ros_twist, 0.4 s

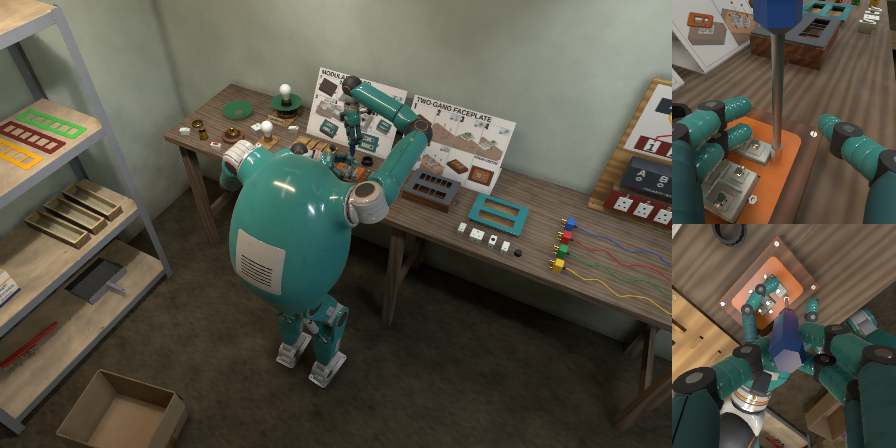R 440 41 1041, 2 0 -100, -61 -79 -1, 12, tips 0 -14 146, 12 18 146, -12 11 146. L 440 28 892, 40 -85 -34, -91 -42 -1, 50, tips 0 35 145, 12 -33 147, -12 -33 147. Base. Camera -872 -680 2171, 58 35 -73, 51 -86 0

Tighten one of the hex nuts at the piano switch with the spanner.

right_twist: {linear: {x: 0.007, y: -0.002, z: 0.002}, angular: {x: 0.02, y: 0.02, z: -2.03}}
right_gripper: {position: 0.001}
right_thumb: {thumb_x: 0.000, thumb_y: 0.000, thumb_z: 0.000}
right_index: {index_x: 0.000, index_y: 0.000, index_z: 0.000}
right_middle: {middle_x: 0.000, middle_y: 0.003, middle_z: 0.001}
left_twist: {linear: {x: 0.000, y: 0.000, z: 0.000}, angular: {x: 0.00, y: 0.00, z: 0.00}}
left_gripper: {position: 0.050}
left_thumb: {thumb_x: 0.000, thumb_y: 0.000, thumb_z: 0.000}
left_index: {index_x: 0.000, index_y: 0.000, index_z: 0.000}
left_middle: {middle_x: 0.000, middle_y: 0.000, middle_z: 0.000}
cmd_vel: {linear: {x: 0.000, y: 0.000}, angular: {z: 0.000}}
